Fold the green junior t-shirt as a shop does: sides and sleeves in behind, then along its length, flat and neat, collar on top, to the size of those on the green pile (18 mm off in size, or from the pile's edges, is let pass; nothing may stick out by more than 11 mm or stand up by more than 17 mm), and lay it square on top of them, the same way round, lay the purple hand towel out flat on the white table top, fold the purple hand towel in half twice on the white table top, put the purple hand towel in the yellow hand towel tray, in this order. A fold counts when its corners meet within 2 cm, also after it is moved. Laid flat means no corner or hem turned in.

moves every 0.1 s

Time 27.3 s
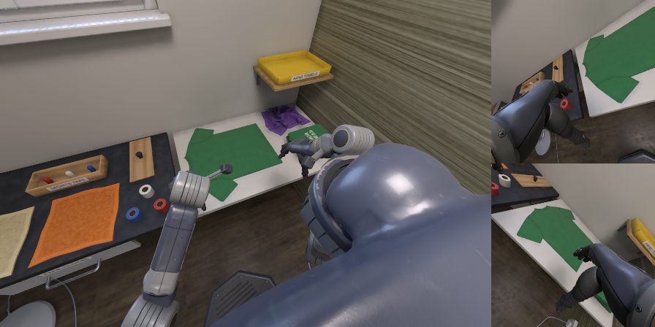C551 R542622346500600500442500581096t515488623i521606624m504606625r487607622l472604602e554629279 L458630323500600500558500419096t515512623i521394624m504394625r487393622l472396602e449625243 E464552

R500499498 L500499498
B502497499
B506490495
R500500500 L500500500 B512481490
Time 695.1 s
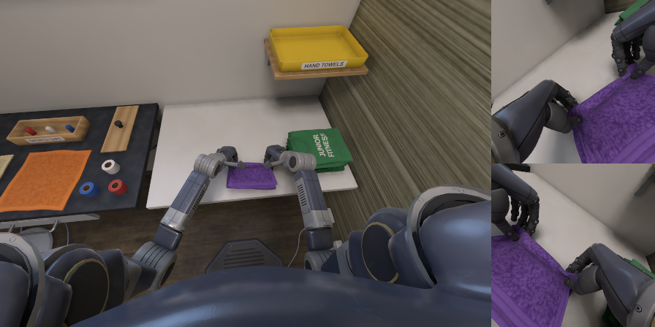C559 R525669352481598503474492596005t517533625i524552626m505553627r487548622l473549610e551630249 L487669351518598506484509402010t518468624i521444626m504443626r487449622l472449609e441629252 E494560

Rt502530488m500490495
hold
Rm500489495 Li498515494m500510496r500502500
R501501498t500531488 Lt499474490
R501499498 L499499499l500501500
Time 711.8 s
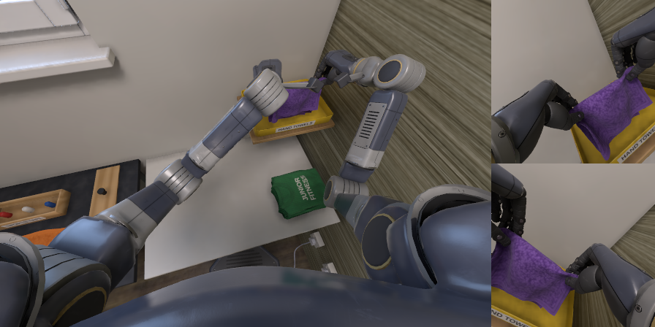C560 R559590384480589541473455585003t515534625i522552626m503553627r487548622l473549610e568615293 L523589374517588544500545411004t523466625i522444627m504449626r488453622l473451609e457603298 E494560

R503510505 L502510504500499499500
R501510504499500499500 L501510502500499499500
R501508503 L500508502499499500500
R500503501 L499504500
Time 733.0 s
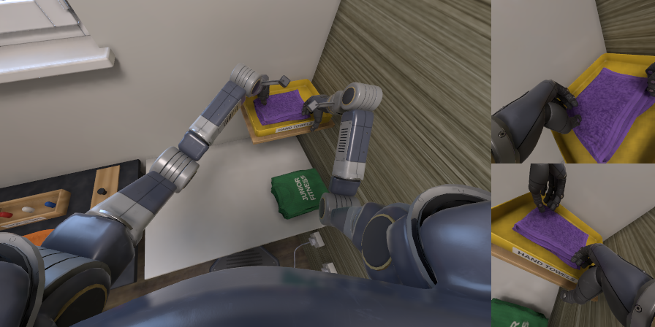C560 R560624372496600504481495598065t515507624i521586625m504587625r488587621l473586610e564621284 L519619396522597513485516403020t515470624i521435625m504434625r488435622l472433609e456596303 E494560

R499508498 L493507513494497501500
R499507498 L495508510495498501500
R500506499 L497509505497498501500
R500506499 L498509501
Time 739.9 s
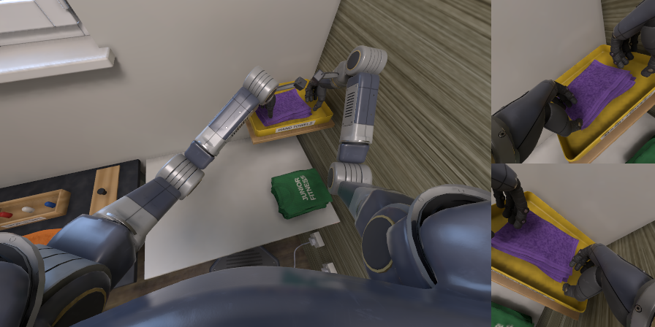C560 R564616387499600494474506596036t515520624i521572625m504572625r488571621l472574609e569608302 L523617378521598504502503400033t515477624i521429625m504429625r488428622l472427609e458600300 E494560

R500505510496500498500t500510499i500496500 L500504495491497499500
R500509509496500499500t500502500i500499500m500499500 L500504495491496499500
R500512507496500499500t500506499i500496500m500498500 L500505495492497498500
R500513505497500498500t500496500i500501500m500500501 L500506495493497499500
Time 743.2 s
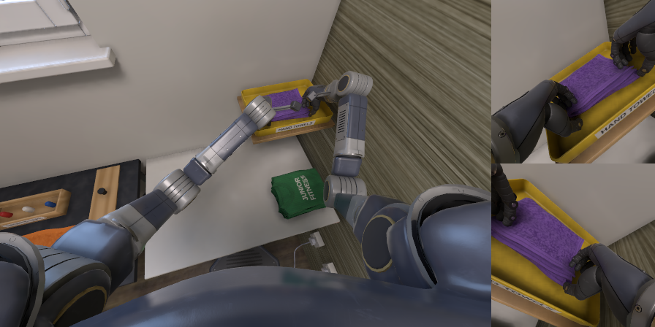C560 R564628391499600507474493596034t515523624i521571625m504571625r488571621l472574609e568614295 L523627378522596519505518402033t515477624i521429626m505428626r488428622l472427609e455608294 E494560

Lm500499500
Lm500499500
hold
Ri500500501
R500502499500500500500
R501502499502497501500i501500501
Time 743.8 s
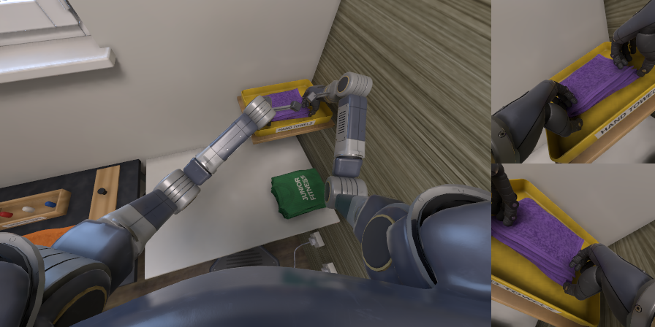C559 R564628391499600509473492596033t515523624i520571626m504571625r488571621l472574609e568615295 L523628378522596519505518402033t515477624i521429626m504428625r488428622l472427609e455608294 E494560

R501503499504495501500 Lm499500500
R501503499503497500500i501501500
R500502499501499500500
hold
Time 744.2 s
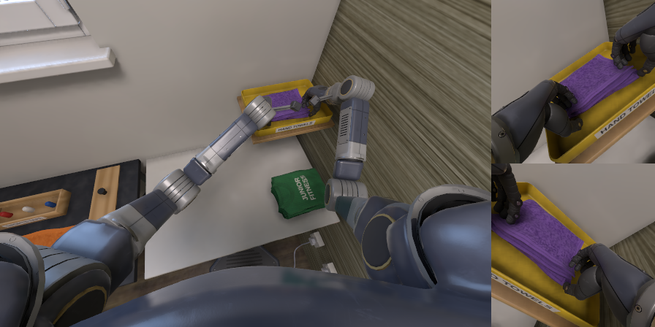C559 R565628391498599513470487594033t515523624i521571626m504571625r488571621l472574609e568616293 L523628378522596519505518402033t515477624i521429626m504429625r488428622l472427609e455608294 E494560

Ri500501500
Rt500505500i500495500m500496500r500496500l500495500 Lt500497500i500505499m500504500r500504500l500504500
R499502500501500500500m500495500r500495500 L499500500t500496500i500506500m500505500r500505500l500505500
R499502501t500505500i500494500m500495500r500495500l500495500 L499500501499500500500t500496500r500505500l500505500
R499502501t500505500i499494500m500495500r500495500l500495500 L499499502497500500500t500496500i500505500m500505500r500505500l501505500
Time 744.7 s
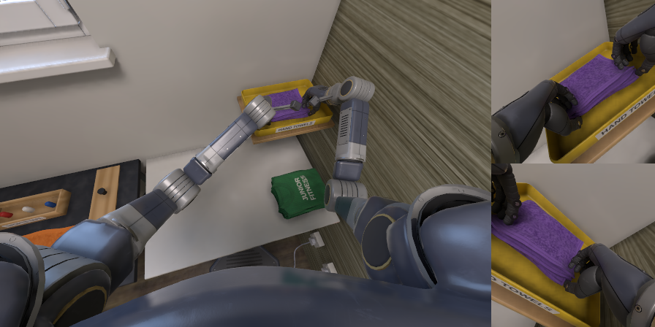C560 R565628392497599514470486594025t515527625i522568626m504567625r488567621l472569609e568616292 L523628379521596518505518402025t515474624i521434626m504433625r488433622l472431609e455608294 E494560

R498501501t500505500i499493500m500495500r500495500l500495500 L499499503494500500500t500497500i500506500m500505500r500505500l501506500
R498501502498500499500t500505500i500493500m500495500r500495500l500495500 L500499503494500500500t500497500i500506500m500505500r500505500l500505500
R499501502496500499500t500505500i500492499m500495500r500495500l501495500 L500498503495500499500t500496500i500506500m500505500r500505500l500505500
R499501502495500498500t500505500i500492499m500495500r500495500l501495500 L499499502i500506499m500504500r500505500l500505500
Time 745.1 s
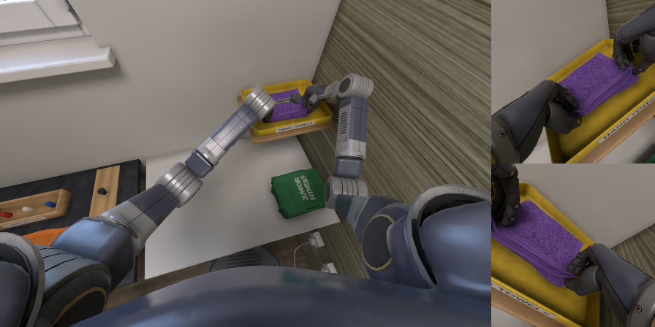C560 R564628393498599512470488594014t516532625i521562626m504561625r488561622l472563609e568614295 L523627380522597511505510401016t515470624i521440626m504438625r488439622l472438609e457604297 E494560

R498501502495500498500t499506500i500492499m500495500r500495500l500495500 L499499502t500496500i500507499m500504500r500505500l500505500
R498500502496500499500t499506500i500493500m500495500r500495500l500495500 L499499502t500496500i500506500m500504500r500505500l500505500
R498500502497500499500t500507499i500498499m500495500r500495500l500495500 L499499502t500495500i500505500m500504500r500505500l500506500
R498500502t500508499m500494500r500495500l500495500 L499499502t500495500i500506500m500504501r500505500l500506500
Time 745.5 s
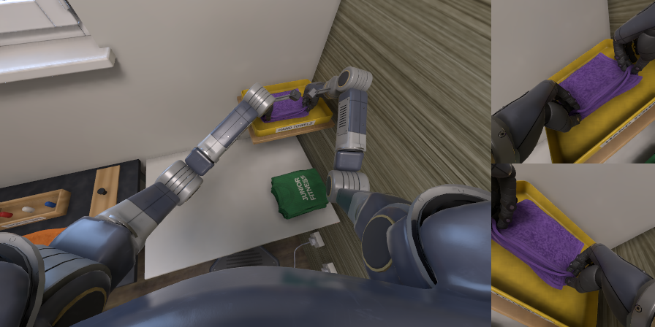C560 R564628394499600506469494595006t514535626i521556626m504555626r488555622l472556609e569612298 L522627382522597510505509401007t515467625i521446626m504443625r488445622l472444609e457603298 E494560

R498499502t501504499m500494500r500495500l500495500 L499498502t500494500i500506499m500504501r500505500l500506500
Rm500493499r500495500l500495500 Lt500493499i499507498m500505500r500505500l500505500
Rt501507498i500498499m500497498l500497500 Lt500493499i499506498m500506499r500505500
Rt502515496i499495499m501497498 Lt500496499i499503499m500506499
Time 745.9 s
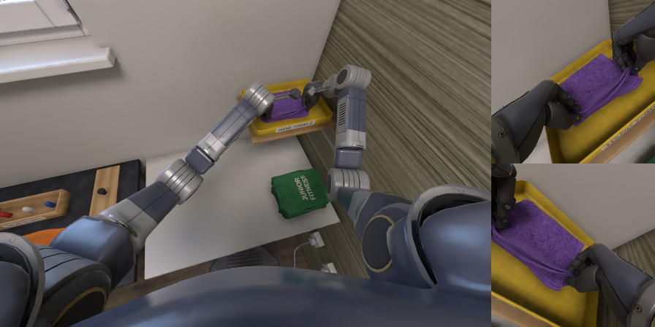C560 R563627395500600506469494595003t514536625i521557625m503551627r488549622l472550609e569611299 L522626382522597510505509401003t515466626i521449626m504448626r488451622l472451610e458603298 E494560

Rt502521493i499492498m501496497 Lt500492498i500504499m500502499
Rt503522492i499491497m501494497 L499500499t501485496i499508497m501503498
Lt502479493i499511496m501504497
Lt502477492i498512495m501506497
hold
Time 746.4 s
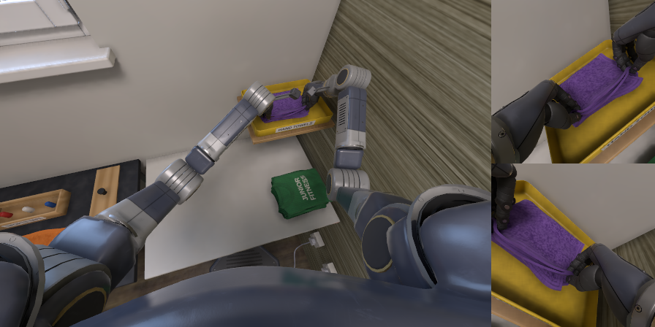C560 R563627395500600506469494595001t514538625i521556625m504553626r488548622l472550609e569611299 L522626382522597510505509401001t515464625i522448626m504449626r488453622l472451610e458603298 E494560

hold
hold
R499497499502500500500 L499497499
R499494499503500501500 L499494500
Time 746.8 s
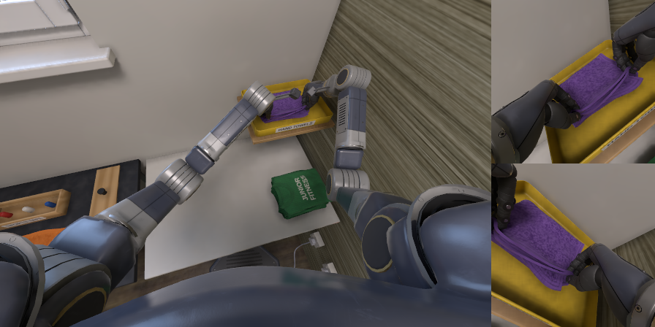C560 R563627395500600507469493595001t515538625i521556625m504553626r488548622l472550609e569611298 L522626383522597510505509401000t515464625i520448626m504449626r488453622l472451610e458603298 E494560

R499491500504500501500 L499492500502499500500
R499488500504499501500 L498491500503499500500
R498487500504499501500 L498489500504499500500
R498485501505500501500 L498487501505499501500
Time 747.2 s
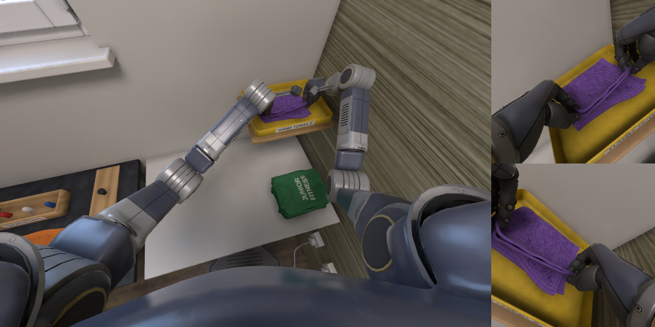C560 R563623396498599513469487594001t515539625i521556625m504553626r488548622l472550609e569612298 L522622383522597514507513401000t515463625i520448626m504449626r488453622l472451610e457602298 E494560

R498485502505500502500 L498487501505499501500
R498486502505500502500 L498486502505499500500
R499486502505501502500 L497487503505499500500
R498486502504501502500 L497488504505500500500
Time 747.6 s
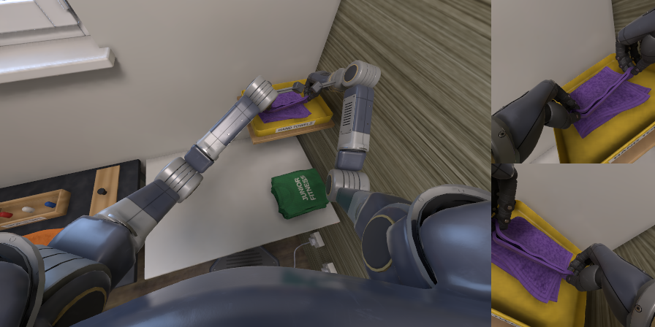C560 R563617398495598520470479593001t515539625i521557625m504553626r488548622l472550609e569612298 L522616385521595521508520402000t515463625i520447626m504448626r488453622l472451610e457602299 E494560

R498488503504501502500 L498489504505500500500m500506497
R498489503504501502500 L498489503504500500500
R498491501503500502500 L498491502504500500500
R498492501503500501500 L498493502
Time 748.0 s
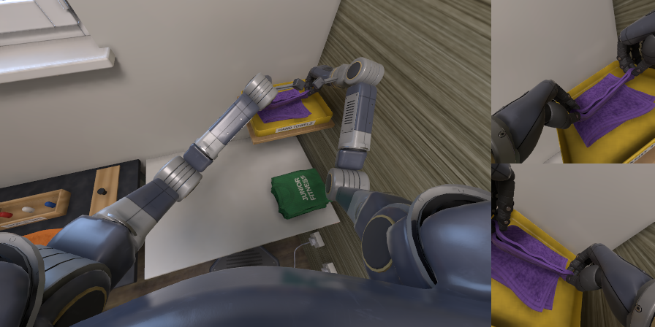C560 R562612399492596525471474592001t515539625i521557625m504553626r488548622l472550609e569611298 L521612387520594528508527404000t514463625i520447626m504448626r488453622l472451610e457601299 E494560

L498496500501500500500
hold
hold
L499500499
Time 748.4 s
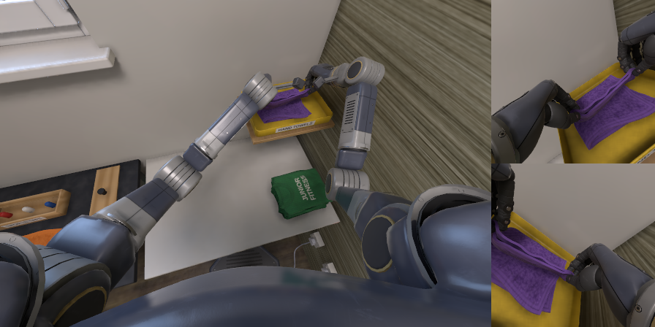C560 R562611400492596527472472592001t515539625i521557625m504553626r488548622l472550609e568611298 L521611388520594528508527404000t514463625i520447626m504448626r488453622l472451610e457601299 E494560

hold
hold
R498496501 L498496501501499500500
R498492504501501501500 L497492504502499500500
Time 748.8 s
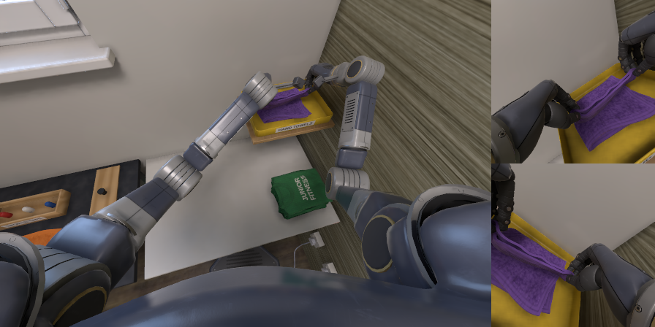C560 R562610401492596527472472592001t515539625i521557625m504553626r488548622l472550609e568611299 L521610389520593529509528404000t514463625i520447626m504448626r488453622l472451610e457601300 E494560

R497490506502501501500 L497490507503500500500
R497489507503500500500 L496490508
R496488508503500500500 L495489508502500501500
R496487507503501501500m500493496 L496487508503499501500
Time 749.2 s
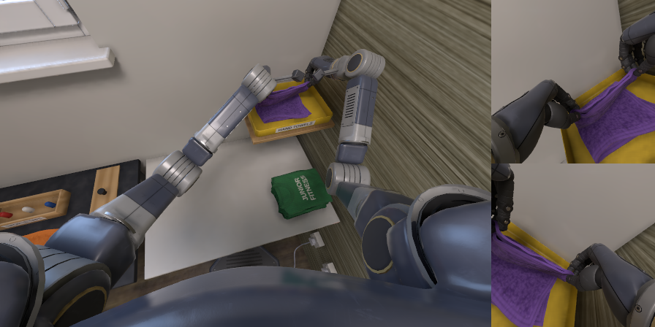C560 R561606405491595530473468591001t515539625i521557625m504553626r488548622l472550609e568609301 L519606393519593533508532406000t514463625i520447626m504448626r488453622l472451610e457598301 E494560

R497485507503501501500 L496485507504499500500
R497483506504500501500 L497484506504500500500
R498482503504500501500 L497482505504500500500
R498480501504501501500m501493497 L497481502504499500500e499492506
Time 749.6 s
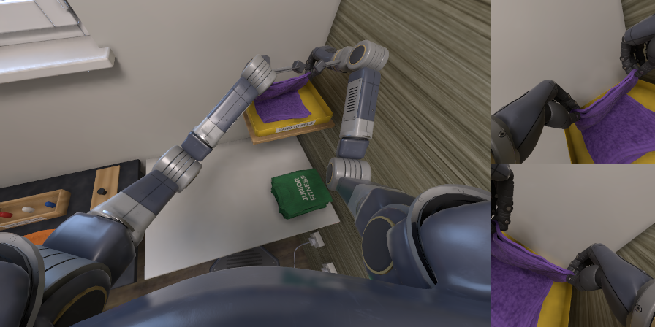C560 R560599407490593535474463589001t515540625i521557626m504553626r488548622l472550609e568606304 L518599396519591538509537408000t514463625i520447626m504448626r488453622l472451610e458596303 E494560

R499479499504501501500 L498479499504499500500e499492506
R499478498504501501500 L499477497504499500500
R500475497504501501500 L499476497504499501500
R499474497504501501500 L499475496504499501500
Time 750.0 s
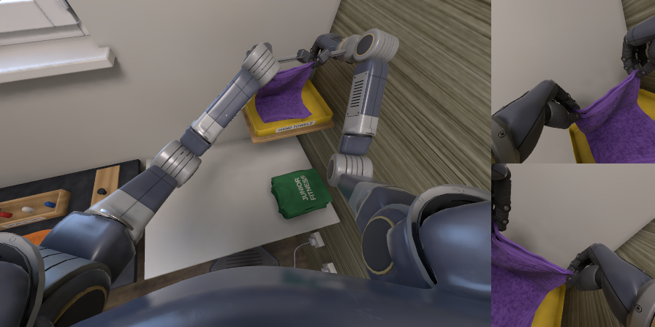C560 R560589408489590541476457587001t515540625i521557626m504553626r488548622l472550609e569604306 L518589396517588544510542410000t514463625i520447626m504448626r488453622l472451610e458592305 E494560

R500474496504500501500 L499474496504498500500
R500474496504500501500 L500474496504498500500
R500474496504500501500 L500474496504499501500
R499475495504500501500 L499475495504499501500
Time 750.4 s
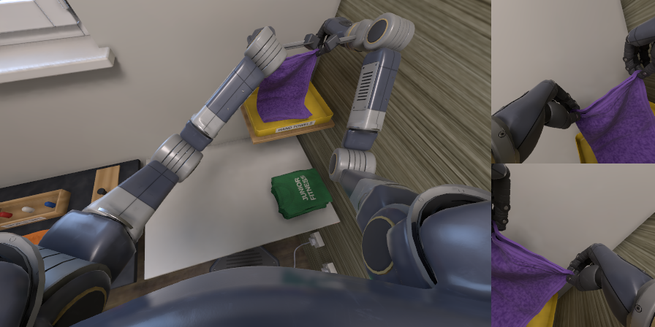C560 R560577407487588547477452585001t515540625i521557626m504553626r488548622l472550609e569601308 L519578395515586549512548413000t514463625i520447626m504448626r488453622l472451610e459589307 E494560

R499476494503501501500 L499476494504499500500
R500476494503500501500 L500476493504499500500
R500476493503500501500 L500477493503499501500
R500478491503500501500 L500478492503499501500
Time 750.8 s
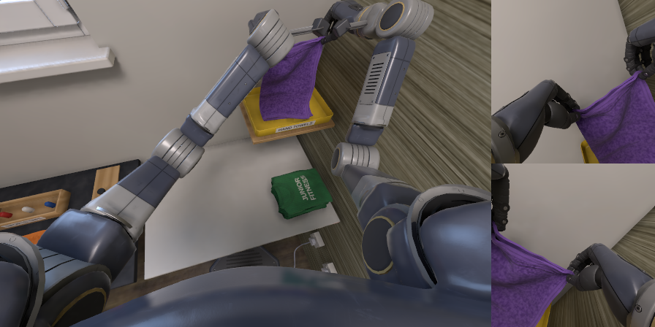C560 R561567405486585550478448582001t515540625i521557626m504553626r488548622l472550609e570598310 L519567393514583554513552416000t514463625i520447626m504448626r488453622l472451610e461585308 E494560

R500479490503500500500 L500479490503499500500e500491504
R501479489503500500500 L500480489503500500500
R500481489502500501500 L499481489503500500500
R500482489502500501500 L500482489502499500500
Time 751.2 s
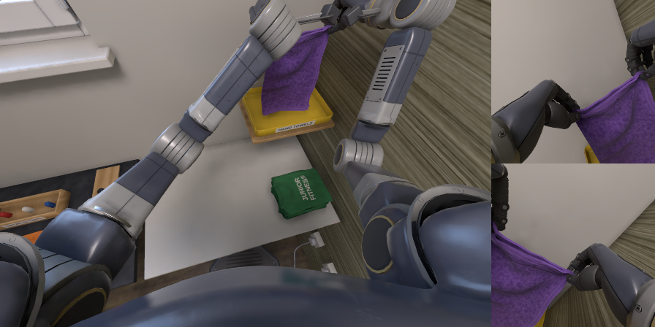C560 R561559401485583554479444580001t515540625i521557626m504553626r488548622l472550609e572596311 L519559390513581557513556418000t514462625i520447626m504448626r488453622l472451610e461582310 E494560

R500483490502500500500 L500483490502499501500
R500485490502500500500 L501485490
R500487490 L501487490502500500500
R500488491502500500500 L499488491
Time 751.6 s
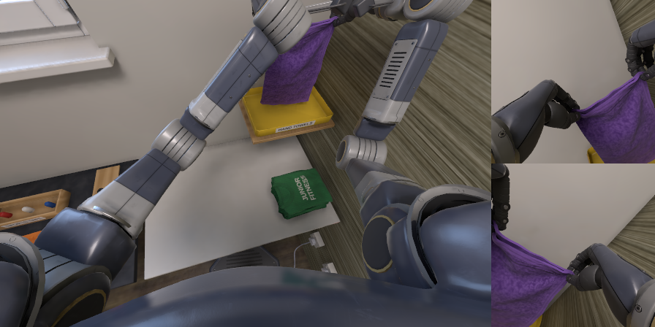C560 R562553397485582556479442579000t515540625i521557626m504553627r488548622l472550609e573594312 L520553386513579560514558420000t514462625i520447626m504448626r488453622l472451610e462580310 E494560

R499489492 L499490492501500500500
R499491493501500501500 L499491493501499500500
R499494495 L499495495
R499498498500500500500
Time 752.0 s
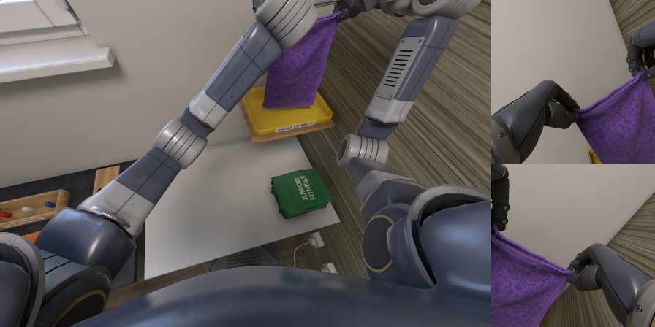C560 R562550395485581557479441578000t515540625i521558626m504553627r488548622l472550609e573593313 L520550384512579560514559420000t514462625i520447626m504448626r488453622l472451610e463579311 E494560

R499499499
hold
hold
hold
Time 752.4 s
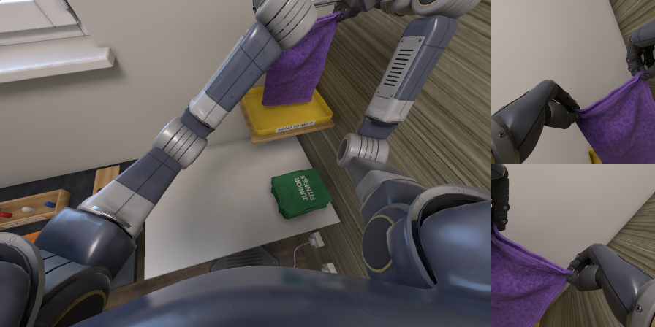C560 R562550395485581557479441578000t515540625i521558626m504553627r488548622l472550609e573593313 L520550384512579560514559420000t514462625i520447626m504448626r488453622l472451610e463579310 E494560

hold
hold
hold
hold
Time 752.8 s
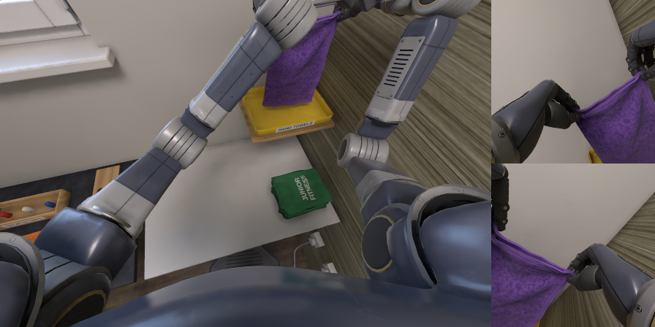C560 R562550395485581557479441578000t515540625i521558626m504553627r488548622l472550609e573593313 L520550384512579560514559420000t514462625i520447626m504448626r488453622l472451610e463579310 E494560

hold
hold
hold
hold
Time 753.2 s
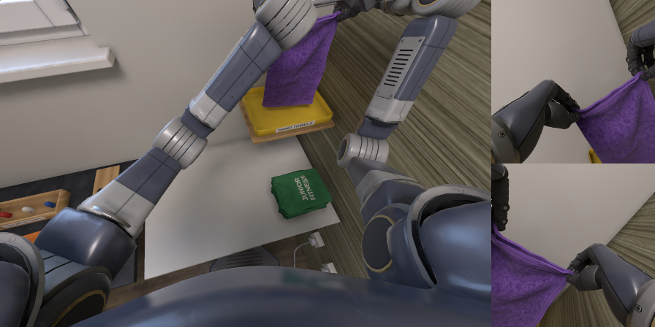C560 R562550395485581557479441578000t515540625i521558626m504553627r488548622l472550609e573593313 L520550384512579560514559420000t514462625i520447626m504448626r488453622l472451610e463579310 E494560

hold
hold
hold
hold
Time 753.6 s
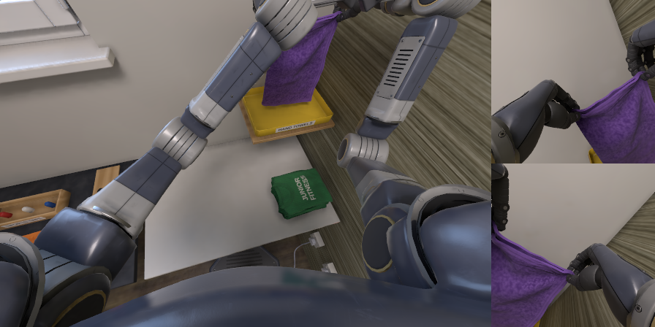C560 R562550395485581557479441578000t515540625i521558626m504553627r488548622l472550609e573593313 L520550384512579560514559420000t514462625i520447626m504448626r488453622l472451610e463579310 E494560

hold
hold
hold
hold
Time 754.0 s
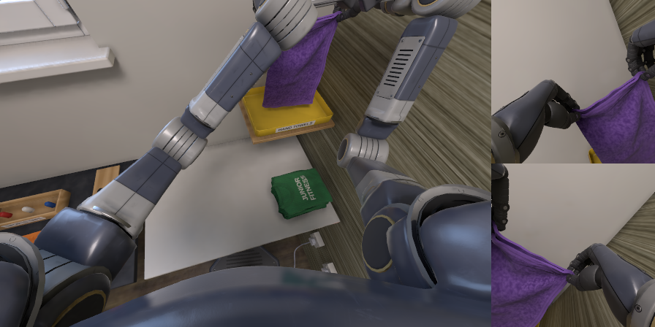C560 R562550395485581557479441578000t515540625i521558626m504553627r488548622l472550609e573593313 L520550384512579560514559420000t514462625i520447626m504448626r488453622l472451610e463579310 E494560

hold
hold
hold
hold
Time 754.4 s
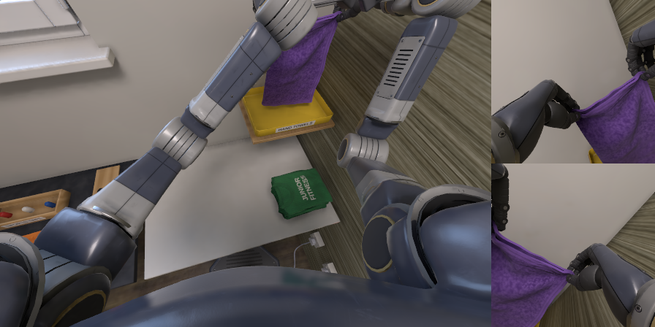C560 R562550395485581557479441578000t515540625i521558626m504553627r488548622l472550609e573593313 L520550384512579560514559420000t514462625i520447626m504448626r488453622l472451610e463579310 E494560

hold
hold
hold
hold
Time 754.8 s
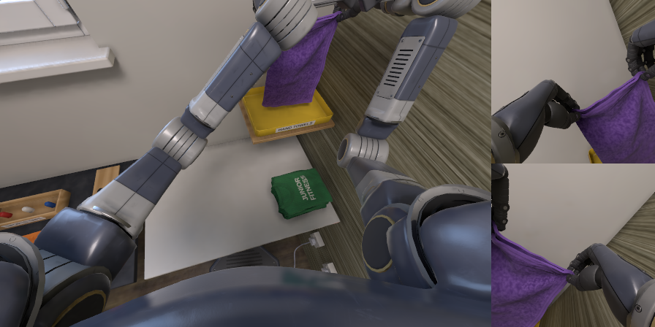C560 R562550395485581557479441578000t515540625i521558626m504553627r488548622l472550609e573593313 L520550384512579560514559420000t514462625i520447626m504448626r488453622l472451610e463579310 E494560

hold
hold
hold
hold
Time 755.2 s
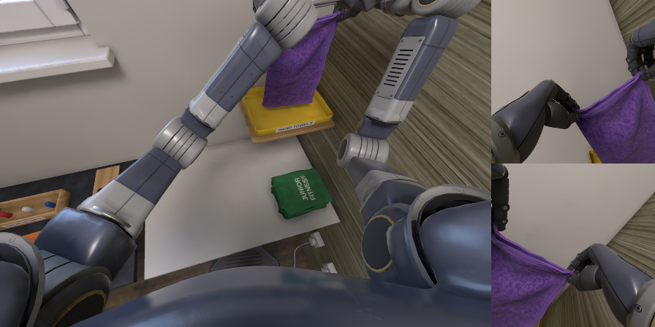C560 R562550395485581557479441578000t515540625i521558626m504553627r488548622l472550609e573593313 L520550384512579560514559420000t514462625i520447626m504448626r488453622l472451610e463579310 E494560

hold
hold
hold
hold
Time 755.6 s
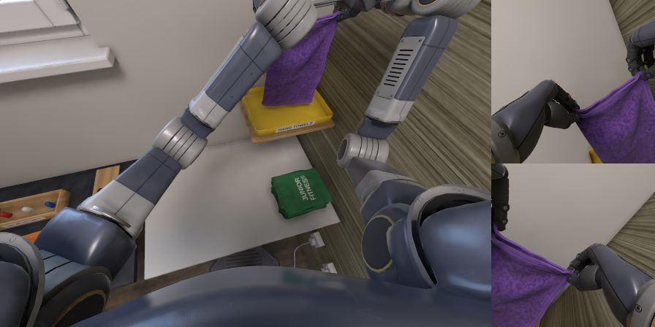C560 R562550395485581557479441578000t515540625i521558626m504553627r488548622l472550609e573593313 L520550384512579560514559420000t514462625i520447626m504448626r488453622l472451610e463579310 E494560

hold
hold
R498495496 L498495496
R498492495501500500500 L497491495501500500500
R498489494 L496488493
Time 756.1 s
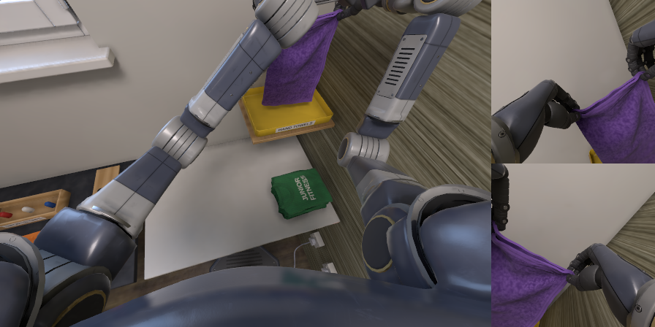C560 R562549395485581557479441578000t515540625i521558626m504553627r488548622l472550609e573592313 L520548383512579561514559421000t514462625i520447626m504448626r488453622l472451610e463578311 E494560

R498487493501500500500 L495487492501500500500
R498487493 L495488493
R499490494 L496491494501500500500
R499494496 L497495496
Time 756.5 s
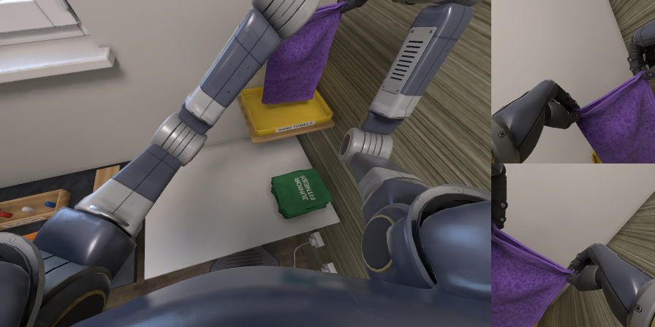C560 R562544393485580558479440577000t515540625i521558626m504554627r488548622l472550609e574589315 L519544381512578562514560421000t514462625i520447626m504448626r488453622l472451610e464576311 E494560

hold
hold
R499499499501500500500
hold
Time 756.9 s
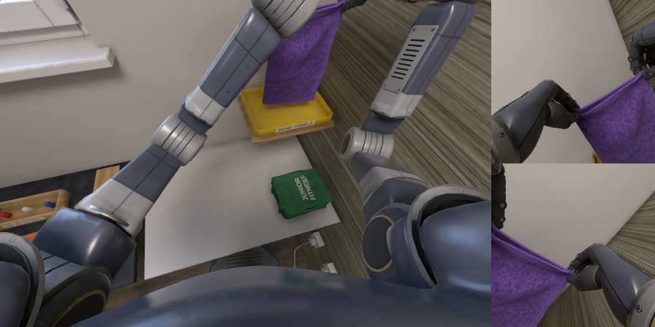C560 R562543393485580558479440577000t515540625i521558626m504554627r488548622l472550609e574589315 L519544381512578562514560421000t515462625i520446626m504448626r488453622l472451610e464576311 E494560

B497500501
B488500505
B474499512
B460499518
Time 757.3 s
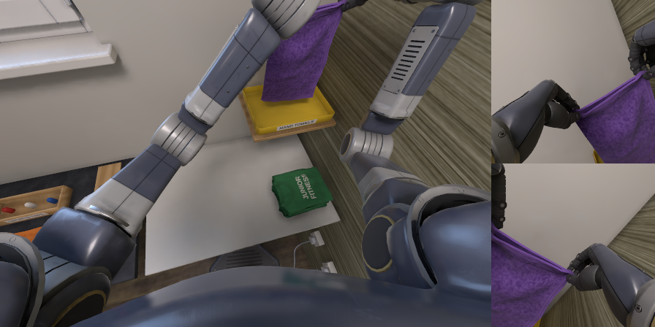C560 R562544392485580558479440577000t515540625i521558626m504553627r488548622l472550609e574589311 L519544380512578561514560421000t514462625i520447626m504448626r488453622l472451610e464576308 E494560

B450499522
B443499524
B441498526
B444498525
